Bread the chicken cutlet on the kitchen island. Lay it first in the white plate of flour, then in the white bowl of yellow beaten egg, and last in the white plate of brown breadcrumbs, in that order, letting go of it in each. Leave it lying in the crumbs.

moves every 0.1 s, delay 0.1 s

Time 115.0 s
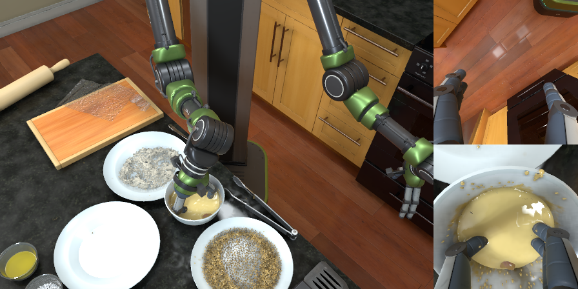C548 R490718388505600502577495564026t500481642i512525645m488523644e472684476 L649758425500600500507500600126t500575645i512426647m488426647e597685475

hold
hold
R498513502
R498510502
R498507502
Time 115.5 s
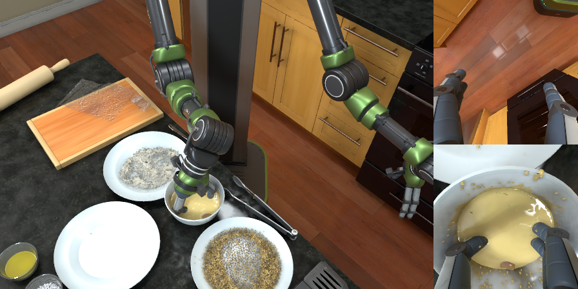C548 R490718388504600503577495564026t500481642i512525645m488523644e472684476 L649758425500600500507500600126t500575645i512426647m488426647e597685475

R498504502
R498501503
R498498503
R498496503i500484496m500484496
R498494502500500500500
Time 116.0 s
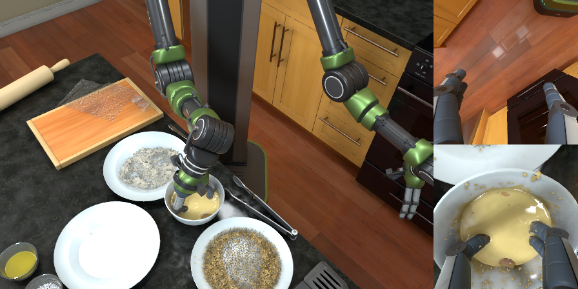C548 R489717388504600503577495564026t500481642i512525646m488524646e473685476 L649758425500600500507500600126t500575645i512426647m488426647e597685476

R498492502i500484496
R499491501t500516494m500484495
R499491501t500511497i500489497m500488497
R499492501t500504500i500495499m500493499
R499493502t500504500i500496499m500494499
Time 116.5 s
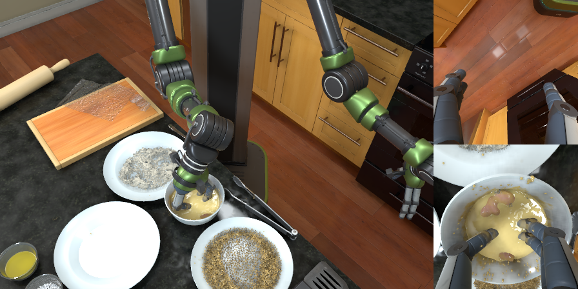C548 R489713388504600503577495564020t500483643i512520645m488520645e473684475 L649758425500600500507500600126t500575645i512426647m488426647e597685476

R500495502t500507498i500495499m500493498
Rt500507498i500495499m500494498
Rt500508498i500495499m500494499
Rt500508498i500495499m500495499
Rm500495499
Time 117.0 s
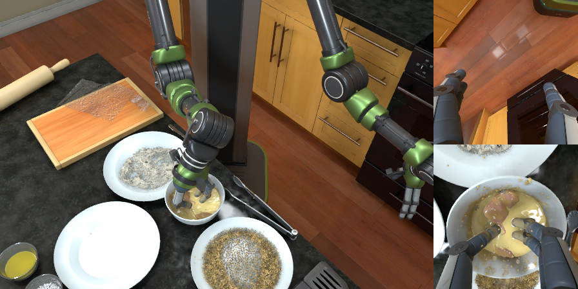C548 R489712388504600503577495564017t500483643i512518645m488516645e473684475 L649758425500600500507500600126t500575645i512426647m488426647e597685476

Rt500508498m500495499
Rt500507498
Rt500504499i500498500m500499500
Rt500502500i500499501m500501501
Rt500501500i500500501m500502501
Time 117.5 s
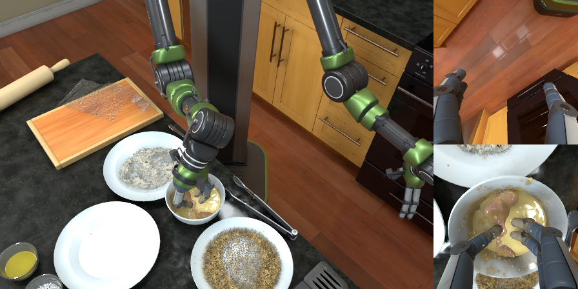C548 R489712388504600503577495564013t500485644i512517645m488514645e473684475 L649758425500600500507500600126t500575645i512426647m488426647e597685476

Rt500501501i500501501
Rt500501500m500502501
Rt500501500
hold
Rm500502501
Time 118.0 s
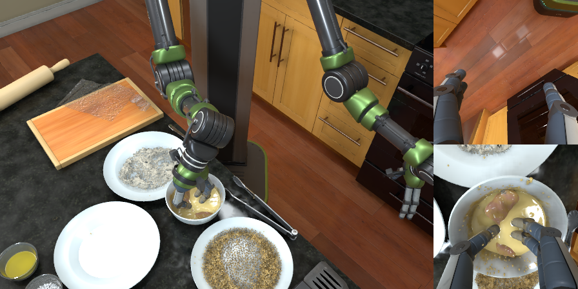C548 R489712388504600503577495564017t500482645i512517646m488515646e473684475 L649758425500600500507500600126t500575645i512426647m488426647e597685476

hold
Rt500502500i500501501
hold
hold
hold
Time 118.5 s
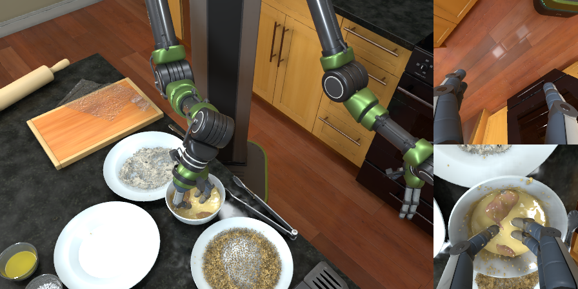C548 R489712388504600503577495564019t500481646i512517646m488516646e473684475 L649758425500600500507500600126t500575645i512426647m488426647e597685476

hold
hold
hold
hold
hold
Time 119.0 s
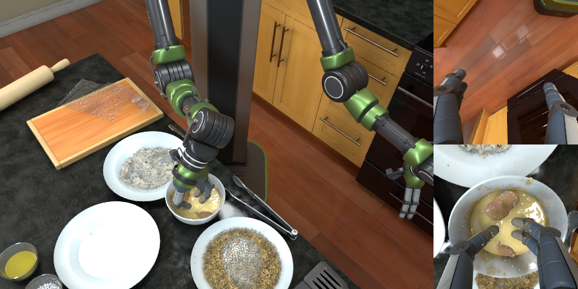C548 R489712388504600503577495564019t500481646i512517646m488516646e473684475 L649758425500600500507500600126t500575645i512426647m488426647e597685476

hold
hold
hold
hold
hold
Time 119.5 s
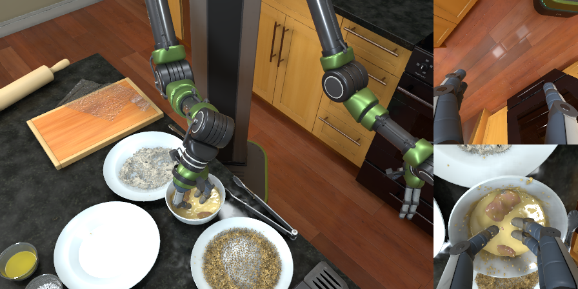C548 R489712388504600503577495564019t500481646i512517646m488516646e473684475 L649758425500600500507500600126t500575645i512426647m488426647e597685476

hold
hold
hold
hold
hold
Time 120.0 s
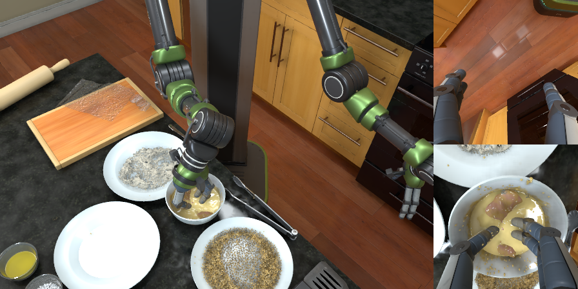C548 R489712388504600503577495564019t500480646i512518646m488516646e473684475 L649758425500600500507500600126t500575645i512426647m488426647e597685476

hold
hold
hold
hold
hold
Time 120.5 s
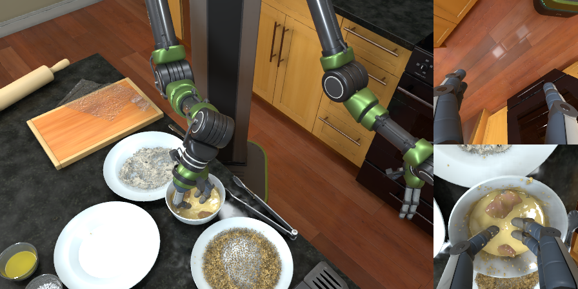C548 R489712388504600503577495564019t500480646i512518646m488516646e473684475 L649758425500600500507500600126t500575645i512426647m488426647e597685476

hold
hold
hold
hold
hold
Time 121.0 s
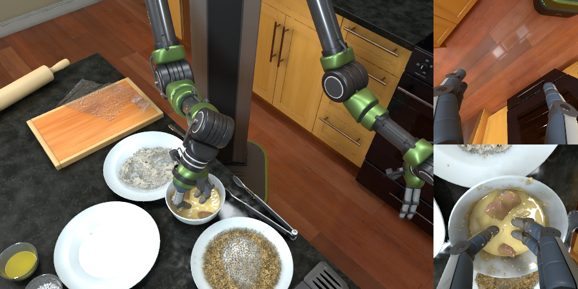C548 R489712388504600503577495564019t500480646i512518646m488516646e473684475 L649758425500600500507500600126t500575645i512426647m488426647e597685476

hold
hold
hold
hold
hold
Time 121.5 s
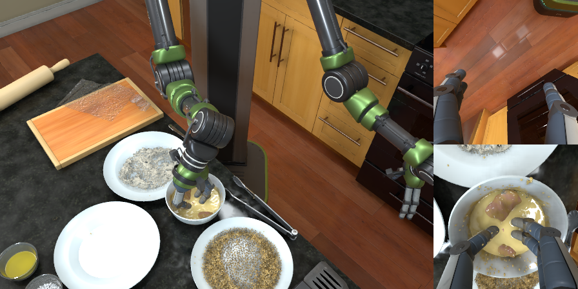C548 R489712388504600503577495564019t500480646i512518646m488516646e473684475 L649758425500600500507500600126t500575645i512426647m488426647e597685476

hold
hold
hold
hold
hold
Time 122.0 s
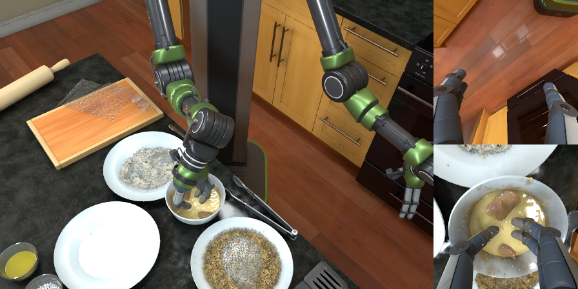C548 R489712388504600503577495564019t500480646i512518646m488516646e473684475 L649758425500600500507500600126t500575645i512426647m488426647e597685476

hold
hold
hold
hold
hold
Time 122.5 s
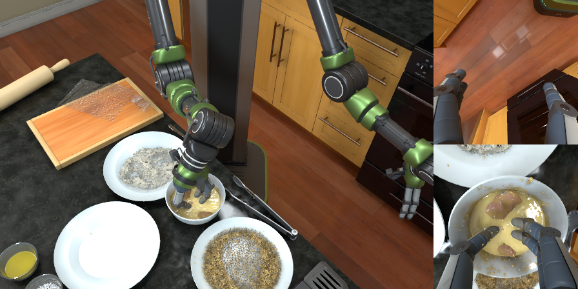C548 R489712388504600503577495564019t500480646i512518646m488516646e473684475 L649758425500600500507500600126t500575645i512426647m488426647e597685476

hold
hold
hold
hold
hold
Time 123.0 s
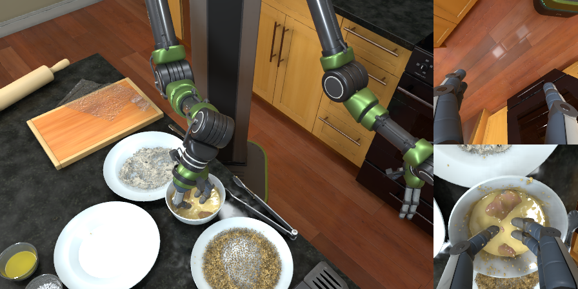C548 R489712388504600503577495564019t500480646i512518646m488516646e473684475 L649758425500600500507500600126t500575645i512426647m488426647e597685476

hold
hold
R500498502
R501496503501500499500
R502493504
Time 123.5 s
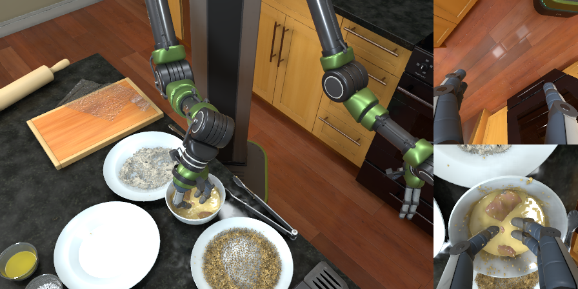C548 R489712388504600503577495564019t500480646i512518646m488516646e473684475 L649758425500600500507500600126t500575645i512426647m488426647e597685476

R503491505502500498500
R504490505502500498500
R504489505502500497500
R505490506t500498499i500501500m500503500
R505492507502500497500
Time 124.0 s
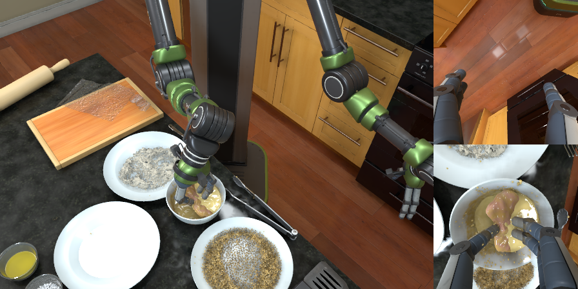C548 R491708389507600506577491563020t500481646i512518647m488517646e473683474 L649758425500600500507500600126t500575645i512426647m488426647e597685476

R504495505
Ri500501500
Rt500502499
Rt500503499
hold
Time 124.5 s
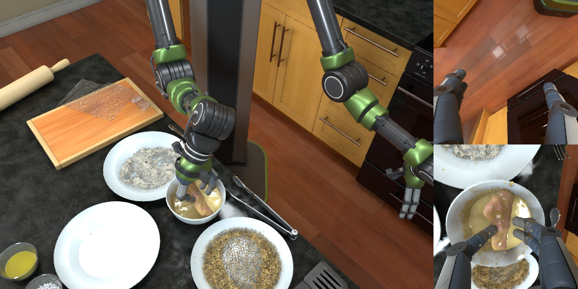C548 R492706391509599507577489563025t500477645i512519647m488519646e474682473 L649758425500600500507500600126t500575645i512426647m488426647e597685476

Rt500504499
hold
Rt500504500
Rt500504500
hold
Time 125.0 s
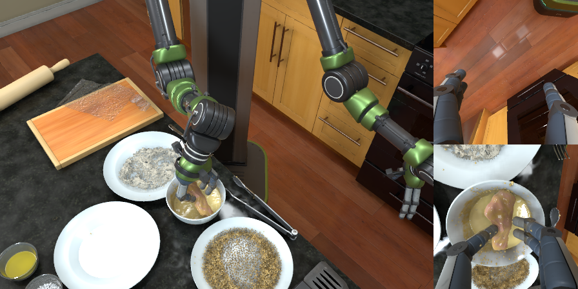C548 R492706391509599507577489563024t500478645i512519647m488519646e474682473 L649758425500600500507500600126t500575645i512426647m488426647e597685476

hold
hold
Rt500503499
hold
hold
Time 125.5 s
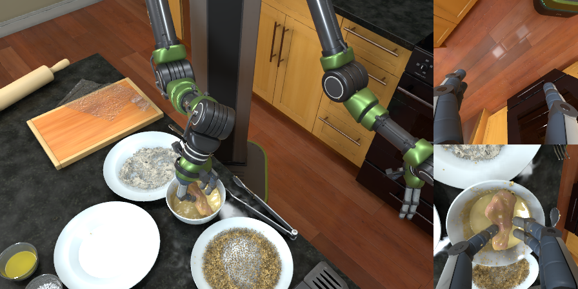C548 R492706391509599507577489563023t500480645i512519647m488519646e474682473 L649758425500600500507500600126t500575645i512426647m488426647e597685476

hold
hold
hold
Rt500502500
hold
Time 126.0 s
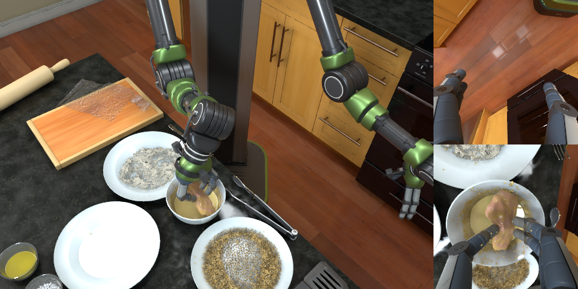C548 R492706391509599507577489563022t500480645i512519647m488519646e474682473 L649758425500600500507500600126t500575645i512426647m488426647e597685476

hold
hold
hold
hold
hold
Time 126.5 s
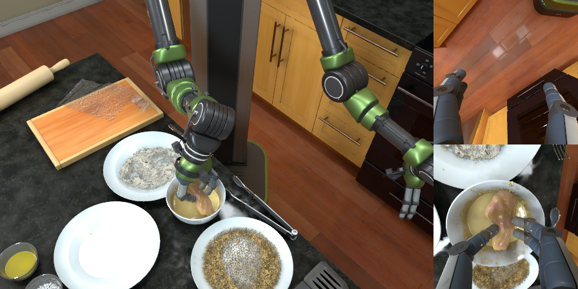C548 R492706391509599507577489563023t500480646i512519647m488519646e474682473 L649758425500600500507500600126t500575645i512426647m488426647e597685476

hold
hold
hold
Rt500502499
hold
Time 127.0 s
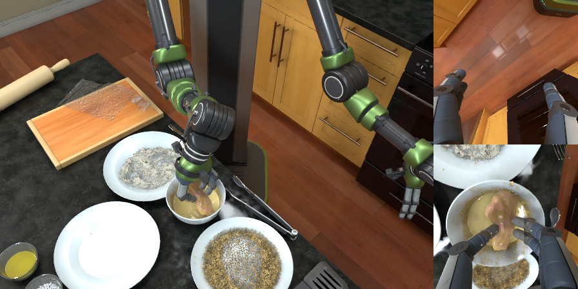C548 R492706391509599507577489563023t500480646i512519647m488519646e474682473 L649758425500600500507500600126t500575645i512426647m488426647e597685476

hold
hold
hold
hold
hold
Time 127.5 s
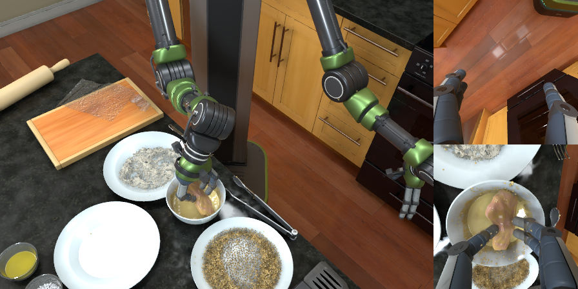C548 R492706391509599507577489563023t500480645i512519647m488519646e474682473 L649758425500600500507500600126t500575645i512426647m488426647e597685476

hold
hold
hold
hold
hold
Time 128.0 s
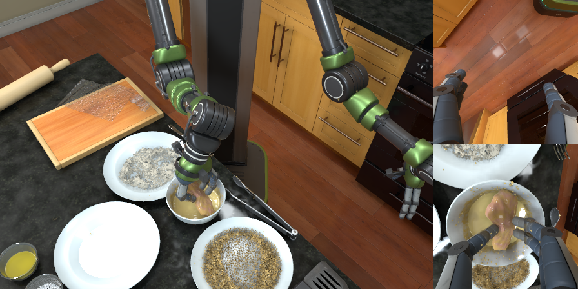C548 R492706391509599507577489563023t500480645i512519647m488519646e474682473 L649758425500600500507500600126t500575645i512426647m488426647e597685476

hold
Rt500501500
hold
hold
Rt500502500
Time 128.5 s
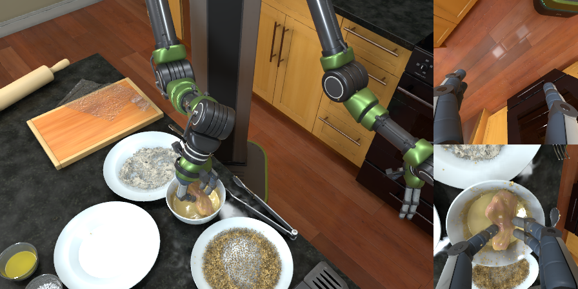C548 R492706391509599507577489563023t500479646i512519647m488519646e474682473 L649758425500600500507500600126t500575645i512426647m488426647e597685476

hold
hold
hold
hold
hold
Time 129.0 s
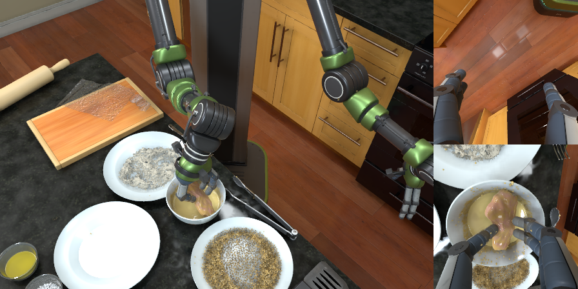C548 R492706391509599507577489563024t500479646i512519647m488519646e474682473 L649758425500600500507500600126t500575645i512426647m488426647e597685476

Rt500503499
hold
hold
hold
hold
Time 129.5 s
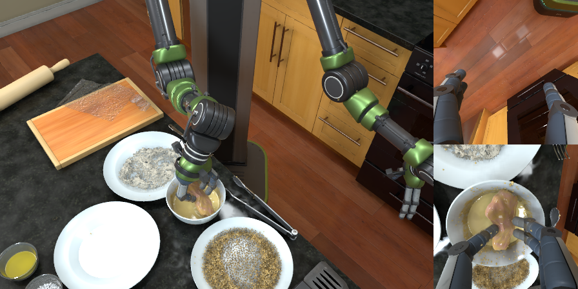C548 R492706391509599507577489563023t500479646i512519647m488519646e474682473 L649758425500600500507500600126t500575645i512426647m488426647e597685476

hold
hold
hold
hold
hold
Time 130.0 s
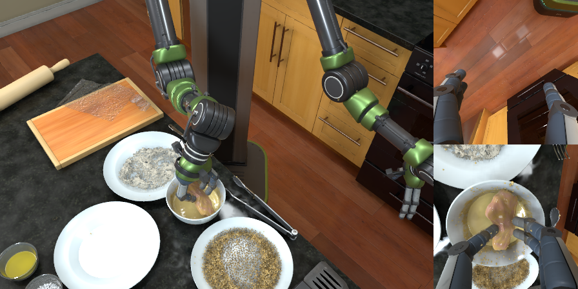C548 R492706391509599507577489563023t500479645i512519647m488519646e474682473 L649758425500600500507500600126t500575645i512426647m488426647e597685476

hold
hold
hold
hold
hold
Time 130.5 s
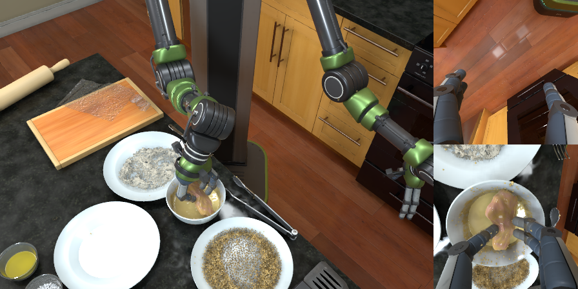C548 R492706391509599507577489563023t500480645i512519647m488519646e474682473 L649758425500600500507500600126t500575645i512426647m488426647e597685476

hold
hold
hold
hold
hold
